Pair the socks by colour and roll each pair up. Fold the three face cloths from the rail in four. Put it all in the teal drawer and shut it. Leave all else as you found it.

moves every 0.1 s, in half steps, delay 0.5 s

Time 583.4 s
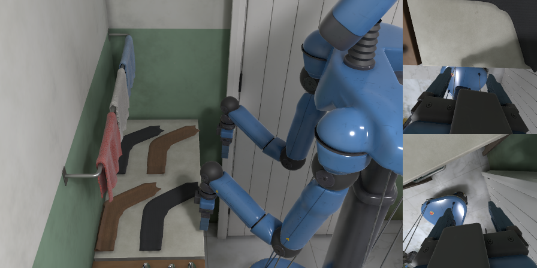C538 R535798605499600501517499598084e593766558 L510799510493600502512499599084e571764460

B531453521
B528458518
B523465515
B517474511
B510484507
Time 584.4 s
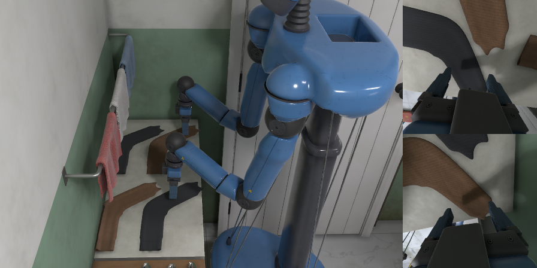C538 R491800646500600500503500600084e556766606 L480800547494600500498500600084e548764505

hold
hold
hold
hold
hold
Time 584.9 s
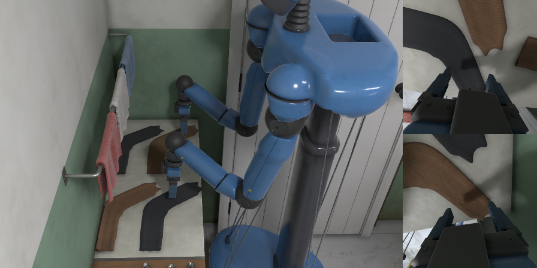C538 R490799645499600501503499600084e555766607 L480799547493600500498500600084e548764506

R487500501500508500475 L479498513500502504475
R473498503501518502472 L458496528500504506472
R463498505500524504500 L442496539499506509500
R458498504500528504470 L433496543500506511470
R453496502500532504500 L427494548501506513500
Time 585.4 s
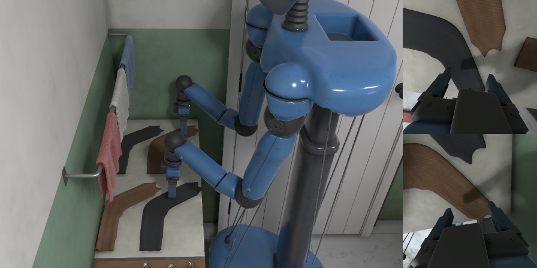C538 R490799646500600500503500600084e555766607 L480799548493600500498500600084e548764506

R451496503502534504472 L423492549502508514477
R451496503502534504500 L423494549502508514500
R453498502502532504500 L426496550501508513500
R457498505502532504500 L430496546500508511500
R459498506502530504497 L437496541501506508500
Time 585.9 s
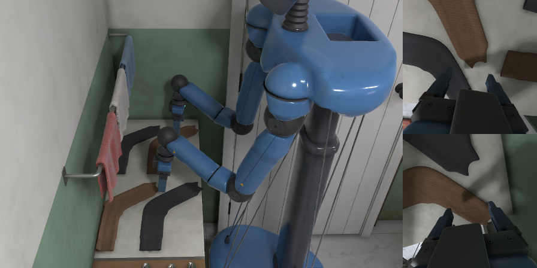C538 R483799647498600501520500598080e550766609 L468799555487599500501500600074e540762512

R463500505502528504500 L442500539502506506500
R467504505501526502500 L447504535502508506496
R470508506501526502500 L449510534500508504500
R470514506501526502500 L451514533500506504500
R470516506501526502500 L455516532502506504500
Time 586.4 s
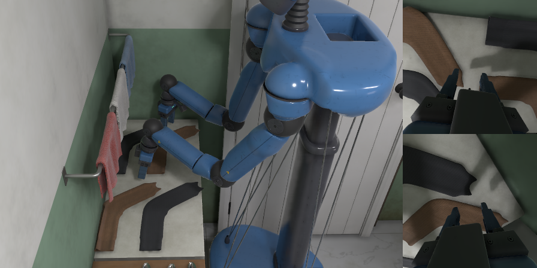C538 R470798648495600503550500587052e541764613 L448797569476597502509500600051e526754522

R474514504500522500497 L459518528501506502500
R478510505501518502500 L466514523501504502500
R484510502501516502500 L475510517501504502500
R492504501 L487504510
R498500501
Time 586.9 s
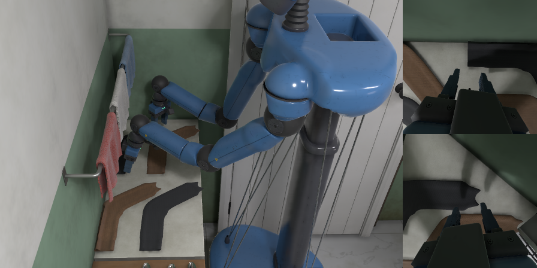C538 R460800649494600506570500571049e535762615 L433800579472596503515501599047e514743530

hold
hold
hold
hold
R500504500 L500506500
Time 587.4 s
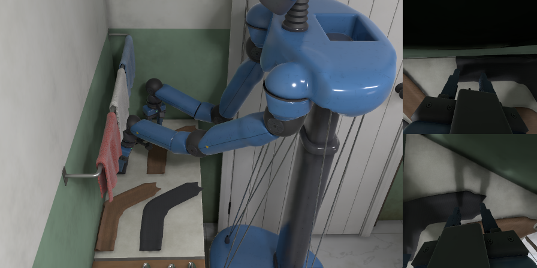C538 R455803650495600507581500559046e531760616 L425803584472596505519501598047e506733536

R500510500 L500510500
R499516498 L498514501
R499518498 L496514502
R499516498 L498512501
R500512500 L499510503501500502497
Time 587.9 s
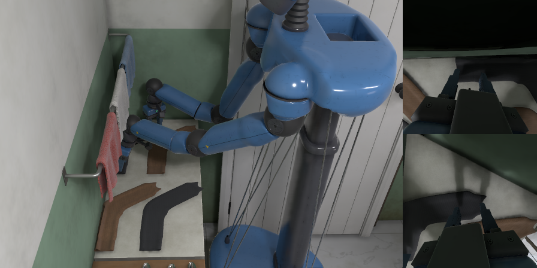C538 R455803650495600507581500559046e531760616 L425803584471596505519500598047e506733536

hold
L502504499
R500504500
hold
hold
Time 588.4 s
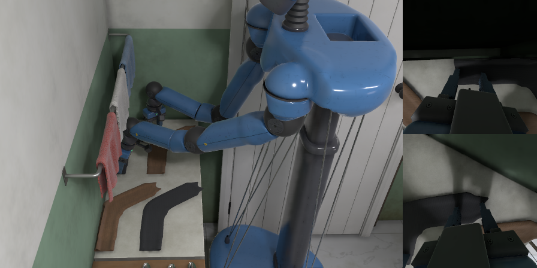C538 R455808650495600507581500559046e531760616 L424807585471596505519500598047e505730537

hold
R499502498500500500491 L501504502501500497494
R497502497500500500490 L502504504501500497490
R495504498500500500490 L502504504
R495504498 L502504504500500500490
R497502497501500497490 L502504504
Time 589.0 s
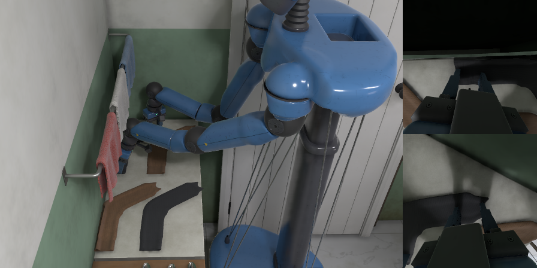C538 R455808650494600507581501559046e531760616 L424807585470595505519500598044e505730537

R496502495501500497490 L502504506500500500490
R495504498500500500492 L502504506500500500490
R495504498500500500490 L502504504500500500490
R497502497500500500494 L502504504
R497504497500500500492 L502504506502500499490
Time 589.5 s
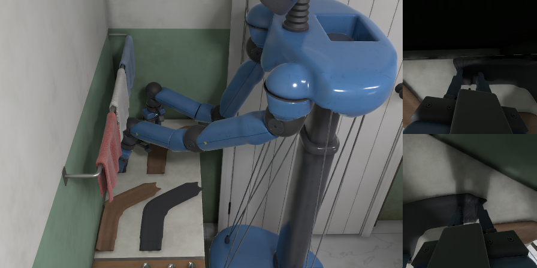C538 R454808649494600507581501559029e531760616 L424807585471596505519500598035e504729538

R497504497 L502504506502500499490
R497502497500502500495 L502504504499500498490
R495504498 L502504506499500498490
L502504506500500500500
R497504499 L502504504500500500493
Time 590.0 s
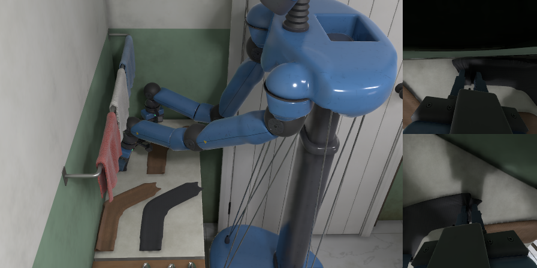C538 R453808648495600507580500559007e530760616 L425807586471595505519500598025e504729539

L501504502500500500493
L500504500500500500493
hold
L503504501500500500495
hold
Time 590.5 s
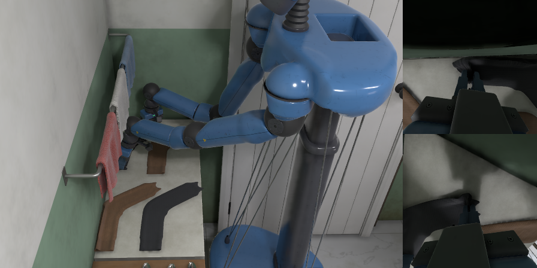C538 R452808648495600507581500559004e529760616 L425807588471596505519500598015e503727540

hold
hold
R509494496501500502500 L508496499501500502500
R516486491502500504500 L518486497502500504500
R523476488502498506500 L526478496500500506500
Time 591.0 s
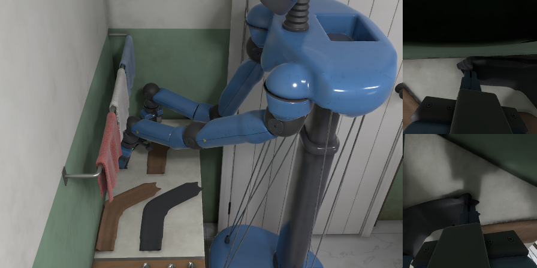C538 R452808648495600507581500559004e529760616 L425807588471595505519500598003e504727540

R527468487500498506500 L530470494501500508500
R530466483500500506500 L531468491501500508500
R529466481501502508500 L530466490501500508500
R528462478500500511500 L531462485500500506500
R530456473497500514500 L532456478
R532446463496500517500 L534448467501500502500
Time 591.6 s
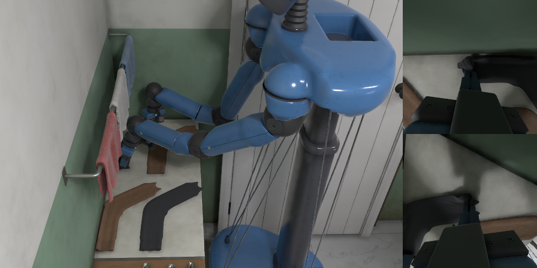C538 R455805646492599508581502559004e533761614 L428804587468595506519500598003e510737536

R536442457495502519500 L536444457499500503500
R533442449495502519500 L533446449499500503500
R530448447494502518500 L529450445
R520460444495500515500 L522460443500500500500
R513474443498500510500 L514472440
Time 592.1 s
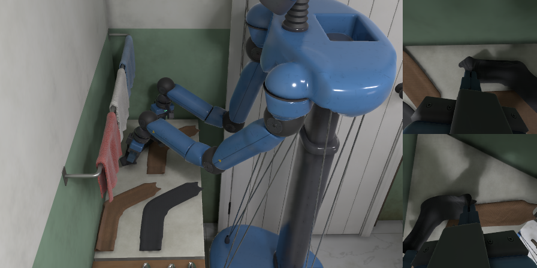C538 R463794640482598508580510559004e543764610 L436794584462592507519500598003e521748530

R508486436 L510486435
R504494431496500502500 L506494430
R502496421495498498500 L503498423
R503496414494498496500 L503498414
R503498408494498496500 L505498407
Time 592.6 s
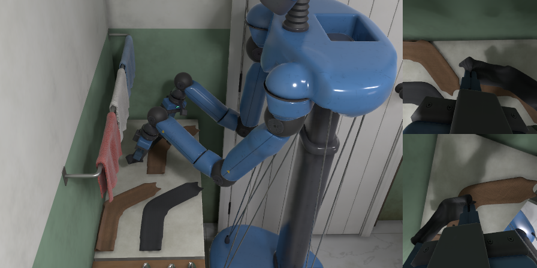C538 R471780627466594504578526557004e556766605 L445780570460591508519500598003e528755521

R502498404492498497500 L504498405
R503498402491496495500 L503498403499498498500
R503498402491496493500 L503500403
R502498404491496493500 L502500406498500496500
R502498410491496495500 L502498410
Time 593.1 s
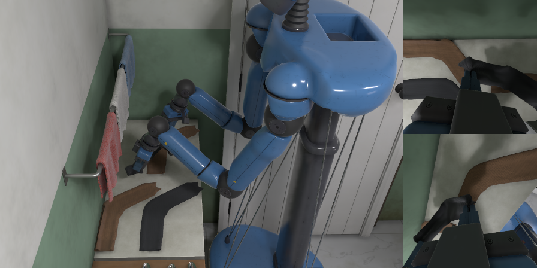C538 R472778607466594502578527557004e559766603 L447778550461592508519500598003e533760512

R502500417491498495500 L502498417
R502500426491498495500 L504500425
R502498436492498497500 L503498438497500499500
R502498452495498498500 L502498452
R500498474 L502498473
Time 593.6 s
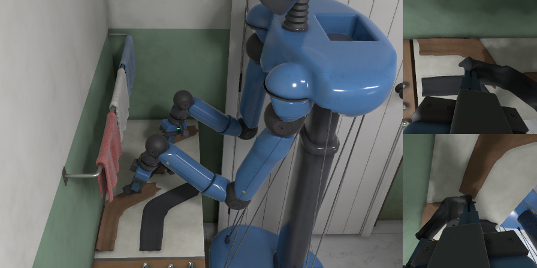C538 R473777580471596495578527557004e554766601 L448777523462592508519499598003e538762502

L501500491
R502500499 L500500500
hold
hold
hold
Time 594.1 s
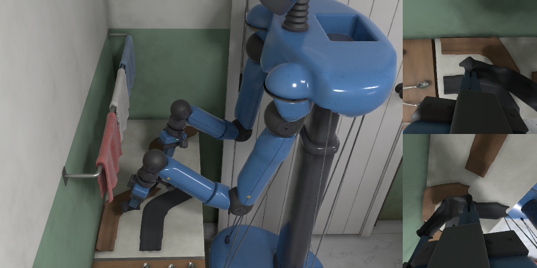C538 R474777561475596488578527557004e548765597 L448777504463593507519500598003e539763497

hold
hold
R492504506502500499500 L491502504
R482508509504500498500 L482508508
R474512511503500497500 L476512510
R472514511505500496500 L474512511
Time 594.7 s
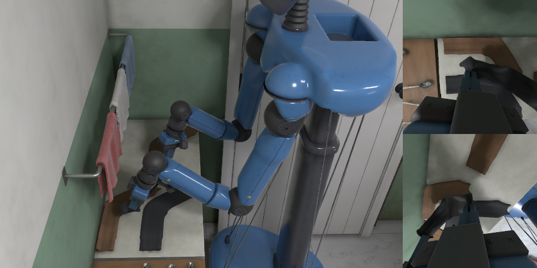C538 R474777560475596488578528557004e548765597 L449777503463593507519500598003e539763497

R478514509505500496500 L480514508
R487516505505500496500 L488514507
R500518500505500496500 L501516502
R513520495505500496500 L513518495500500500500
R528522489503500497500 L527522487499500498500
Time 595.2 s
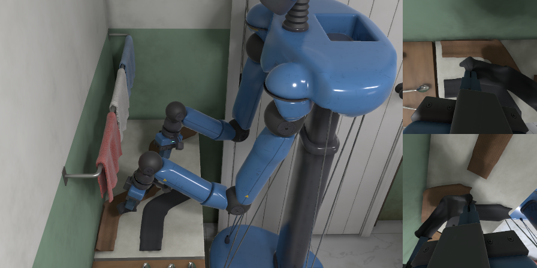C538 R470779562477597490578524557004e546765596 L445779505463593507519500598003e537762497

R536522483503500497500 L536522483498500496500
R542524481503500497500 L543524482500500496500
R544526482502500495500 L544526482500500494500
R543524482502500495500 L542526481
R538524482504500494500 L536526483498500496500
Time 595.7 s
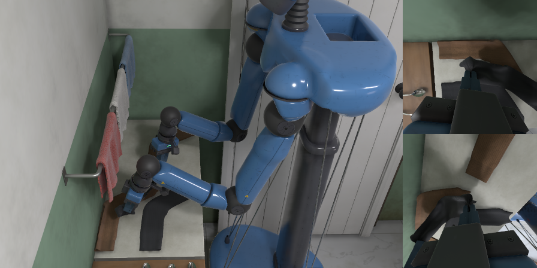C538 R469784562481598495579518558004e543764595 L444784505464593507519500598003e537762497

R533526484504500494500 L533526486498498496500
R530526488504500494500 L530526488
R528526489504500494500 L526526489499500498500
R526526489504500494500 L526526489
R524526490504500494500 L525526487499500498500
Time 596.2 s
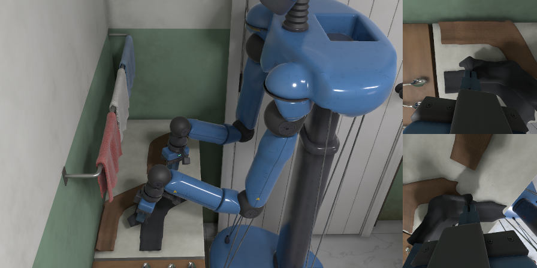C538 R480791557485599498580514559004e551766597 L455791500467594507519500598003e548765496

R524526490507500495500 L523526488499500498500
R521524489507500495500 L522524491499500498500
R520522492504500494500 L520522492499500498500
R517518493503500497500 L517518493
R513516495503500497500 L513514495499500498500
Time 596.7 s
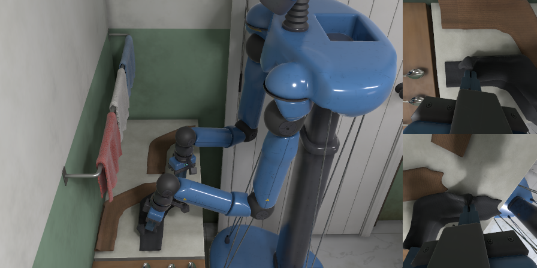C538 R488799554490600502581507559004e554766598 L463798497469595506519500598003e556766495

R507508497
hold
L500500500
hold
hold
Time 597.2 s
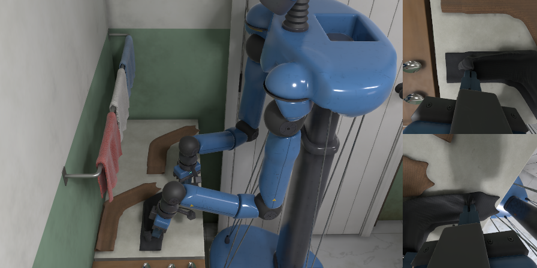C538 R493805551494600507581501559004e555766598 L468804495471595506519500598003e563766496

R504502500 L499502498
R507502501 L500502496
R507504501 L500502496
R507504501500500500510 L500504496500500500510
R508502503500500500505 L500504494500500500506
R507500506500500500512 L499500492500500500512
R507500506 L497498493
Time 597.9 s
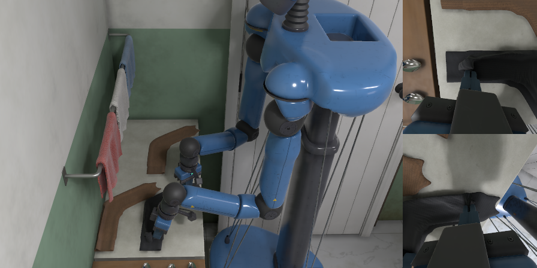C538 R494806551495600507581500559004e555766598 L469805494471596505519500598003e563766496

R507500506500500500520 L497498493500500500510
R506500504 L499500492
R506500504500500500507 L499500492500500500514
R508500503 L499500492
R509500505500500500508 L499498492500500500508
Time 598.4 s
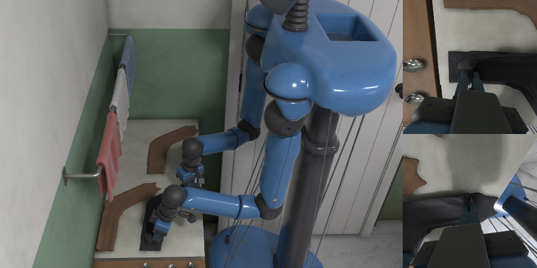C538 R496806552495600507581500559007e557766600 L468806492471596506519500598013e563766496

R507498506 L499498492
R506498504500500500508 L499500492500500500507
R506500504 L499500492
R506500504 L498500494
R503500503 L498500496
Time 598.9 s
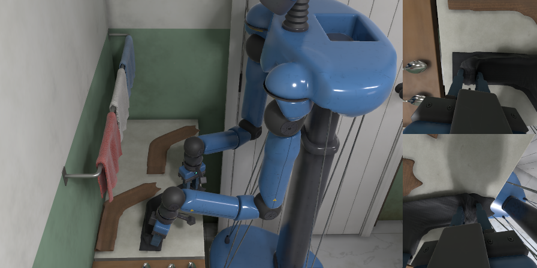C538 R498806553495600507581500559037e559766601 L468806490472596506519500598037e562766495

hold
hold
hold
hold
R498484501496500502500 L498486501
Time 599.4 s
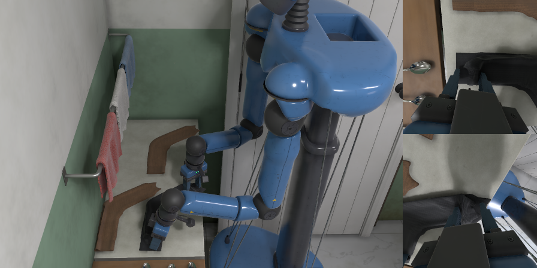C538 R500806554495600507581500559046e560766603 L467806488472596506519500598046e562766495

R494470500492500501500 L494472500
R489468500492500501500 L489470500
R483474501492500501500 L485476500
R471486499493500499500 L472486501500498500500
R458496498 L459498500500494500500
R438502497499500498500 L441504498499492498500
R423506497500500496500 L428506497499490498500
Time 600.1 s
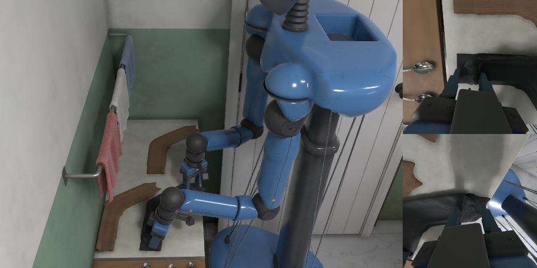C538 R499803555494600504581503559046e561766603 L467803488471596506519500598046e560766495

R410508498500500496500 L417506498499486498500
R404508498501500497500 L411506500499484498500
R409506499501500497500 L411504500499486498500
R415506498501500497500 L418504499499486498500
R428504499501500497500 L433502500500488500500
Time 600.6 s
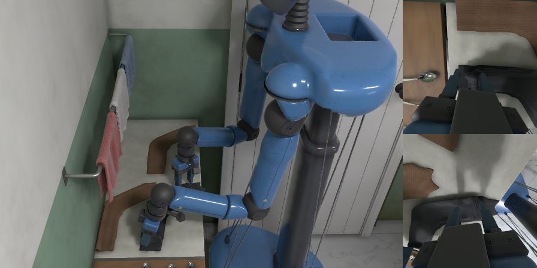C538 R489800554495600499581505559046e554766599 L457800488472596505515500599046e550765494

R444502500 L448502500500492500500
R470500500 L471500499500496500500
hold
R502500499
hold
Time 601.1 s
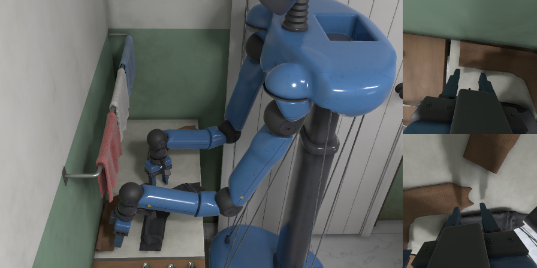C538 R465802554499600500581501559046e534761590 L434802488474597500502500600046e528759493

hold
hold
R500506500 L498506501
R500512500 L498512501
R503516501 L498516501
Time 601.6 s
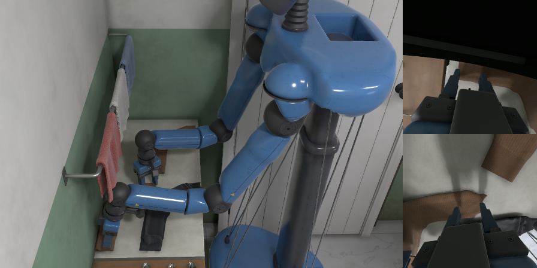C538 R457803554500600500581500559046e528759588 L427802488474597499498500600046e521756493

R503518501 L500516500
R500518500 L500514500
R497514499500500500493 L498512501500500500494
R497506499 L499508503
R497502497500500500490 L500502504500500500490
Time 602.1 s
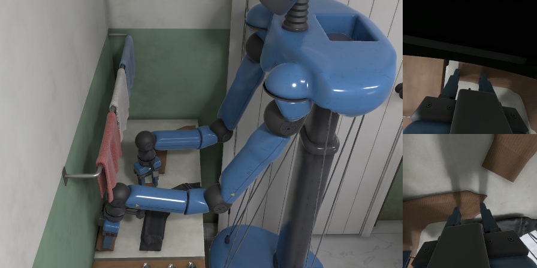C538 R457804554500600500581500559046e528759588 L426804488474597499498500600046e521756493

R497502497500500500490 L500502506500500500490
R496502495500500500490 L500502506500500500490
R494502496500500500490 L500502506
R494502496500500500490 L500502506502500499490
R495502498500500500490 L500502506
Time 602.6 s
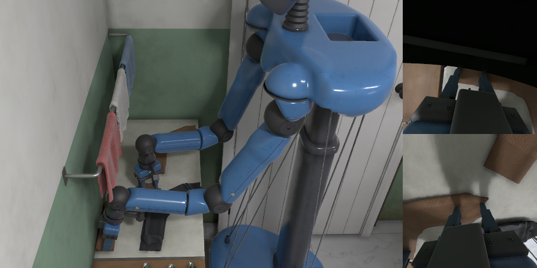C538 R457808553500600500581500559046e528759588 L426807488474597499498500600046e521755493

R495502498499500498490 L500502506
R494502496499500498490 L500502506500500500490
R494502496500500500490 L499502507500500500490
R496502495500500500491 L498502505500500500492
R496502495500500500492 L500502506500500500492
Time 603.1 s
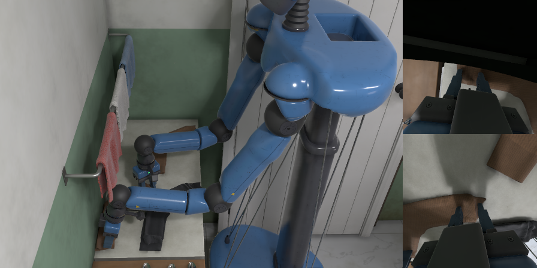C538 R456808552499600500581500559031e527758587 L426807490474597499498500600036e521756494

R495502498 L500502506
R495502498500500500495 L500502506500500500495
hold
hold
hold
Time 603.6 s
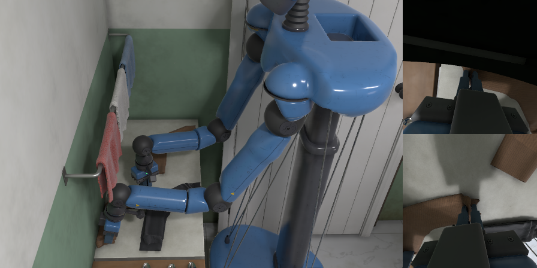C538 R454808552500600499581500559008e526757586 L426807491474597499498500600007e521756494

R506492498501500502500 L506494500502500504500
R514482497500500504500 L514484497501500508500
R519472494500498506500 L519472494498500512500
R522466495499498507500 L522464495499500513500
R523462497499500507500 L523464497499500513500
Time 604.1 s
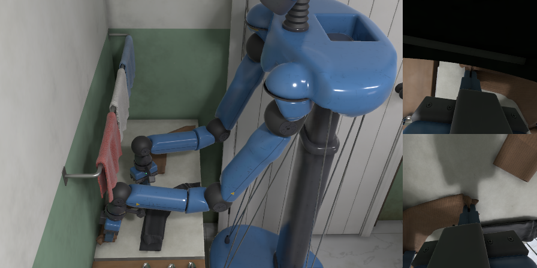C538 R453808551500600500581500559004e525757586 L426807492474596499498500600004e521756495

R522460500499500507500 L519462499501500513500
R517454504498500510500 L517456504500500511500
R517448510495500513500 L517448510499500509500
R517438519494500518500 L517440521499502509500
R519434529493502520500 L519434529499504509500
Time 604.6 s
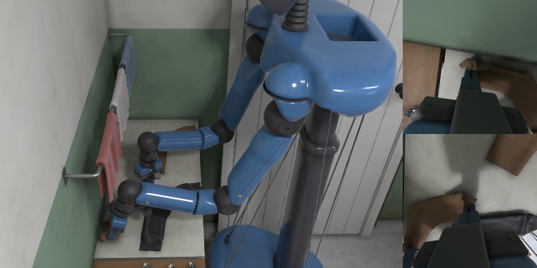C538 R458801550495600499581505559004e529759587 L431801491465594499498500600004e529759494

R515436535493502520500 L516434534501504508500
R512440540494502518500 L514438540500504506500
R510454541497502514500 L509454542500504504500
R509472542498502512500 L505470543499504503500
R505486548501502508500 L504486546500504500500
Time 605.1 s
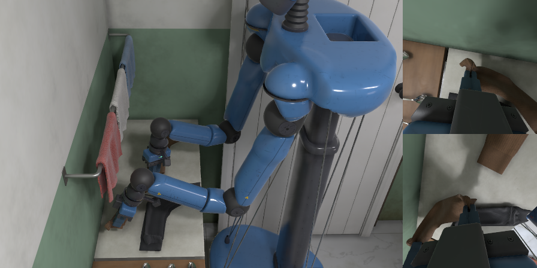C538 R462787553482598495579517558004e536762590 L435787494456590500500500600004e536762495

R505496554504502505500 L502496553500504500500
R504500563506502504500 L500500563500504500500
R503500570506502504500 L502500573
R502500579505502502500 L501500582502504499500
R502502588507502501500 L502500588
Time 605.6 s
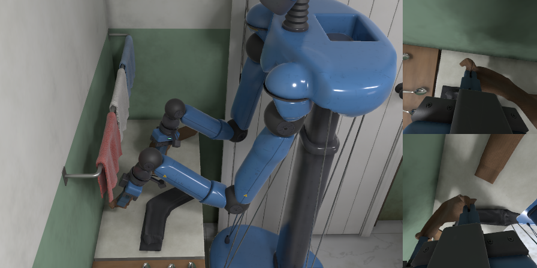C538 R466774564468594492577531556004e544764595 L438774506452588501503500600004e536762498

R502502594508502503500 L500500593500504500500
R503500596508502503500 L499502598500506500500
R502500599507502501500 L501500601
R502502603507502501500 L502500603502504499500
R502502603508502503500 L500500604500504500500
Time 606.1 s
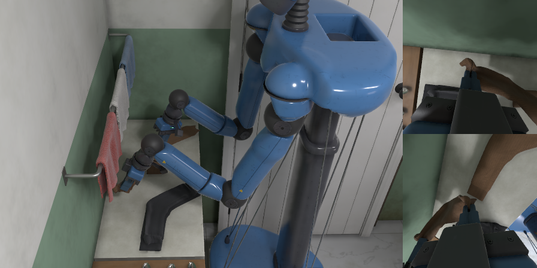C538 R467774583466594497577530556004e549766600 L439774525452588503507500600004e535761503

R501502601507502501500 L499502602500504500500
R500502600507502501500 L500502600500504500500
R500500595507502501500 L501502597502504499500
R500500589507502501500 L501500591501504497500
R500502584506502500500 L498500585
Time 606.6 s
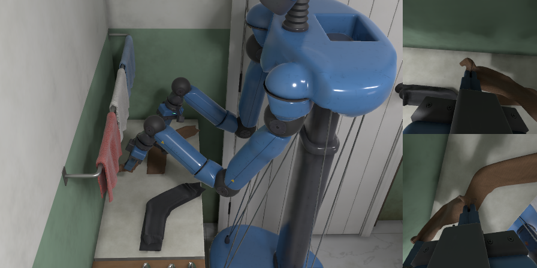C538 R467775611464593503577528557004e553766604 L439774552453588505510500599004e530758513

R501502575506502500500 L499502576500504500500
R501504566506502500500 L500504569500504500500
R500502556506500500500 L501502556
R499502546 L499502546502502499500
R500504530504500498500 L500502530501502497500
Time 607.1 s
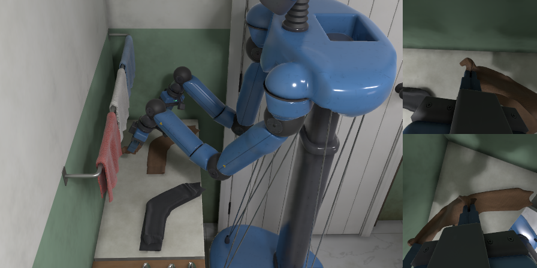C538 R467775637463593509578526557004e551766607 L439775579454588506513500599004e525751527

R501506519506502498500 L501504519
R501510508505502496500 L499512509499500498500
R501520502502500495500 L500522500498500496500
R500528500501498493500 L499528498500500496500
R501532497501498493500 L502530499500500496500
